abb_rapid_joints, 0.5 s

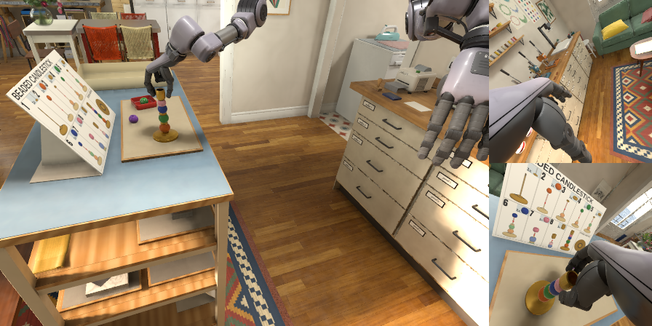R joints 6 -5 76 -41 -75 82, 457 -331 179, -1 0 -100, 28 -96 -1, 37, tips 15 21 124, 23 74 125, 5 72 125, -11 40 62, -27 38 56. L joints 22 22 85 23 -70 -2, 592 425 333, 0 0 -100, -100 0 0, 96, tips 15 12 123, 26 -105 124, 5 -106 125, -16 -106 122, -40 -102 103. Torso joints 786. Base. Camera 1092 346 542, -72 -38 -58, -51 86 6
T_ROB_R: MoveAbsJ [6.3,-4.8,75.7,-41.5,-74.9,82.2], vmax, fine, tool0;
T_ROB_R: g_MoveTo 36.6;
T_ROB_R: Set_thumb [14.6,21.4,124.4];
T_ROB_R: Set_index [22.9,73.5,125.2];
T_ROB_R: Set_middle [5.0,72.5,125.1];
T_ROB_R: Set_ring [-11.4,40.3,62.1];
T_ROB_R: Set_little [-27.2,37.9,55.7];
T_ROB_L: MoveAbsJ [22.0,22.5,84.6,23.2,-70.2,-2.2], vmax, fine, tool0;
T_ROB_L: g_MoveTo 96.0;
T_ROB_L: Set_thumb [15.0,12.0,123.1];
T_ROB_L: Set_index [25.9,-105.4,124.4];
T_ROB_L: Set_middle [5.0,-106.2,125.3];
T_ROB_L: Set_ring [-16.1,-106.3,121.7];
T_ROB_L: Set_little [-39.7,-102.0,103.2];
Set_torso [786.4];
Set_base [0.0,0.0,0.0];

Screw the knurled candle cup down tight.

T_ROB_R: MoveAbsJ [-4.4,6.9,92.8,-1.3,-52.6,13.4], vmax, fine, tool0;
T_ROB_R: Set_thumb [14.6,21.0,124.4];
T_ROB_R: Set_index [22.7,72.9,125.2];
T_ROB_R: Set_middle [5.0,72.3,125.5];
T_ROB_R: Set_ring [-11.5,40.4,65.7];
T_ROB_R: Set_little [-27.1,37.7,59.4];
T_ROB_L: MoveAbsJ [22.0,22.4,84.7,23.1,-70.1,-2.2], vmax, fine, tool0;
Set_base [0.1,0.1,0.0];
